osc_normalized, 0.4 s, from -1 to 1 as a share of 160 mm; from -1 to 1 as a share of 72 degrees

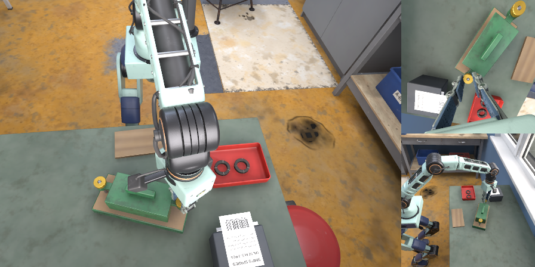R 622 45 112, 0 -1 -100, -87 -49 0, 25. Base. Camera 798 15 660, -53 15 -84, 13 99 9

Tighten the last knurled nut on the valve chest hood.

[-0.002, 0.001, -0.001, -0.006, 0.000, -0.668, 1.00, 0.000, 0.000, 0.000]
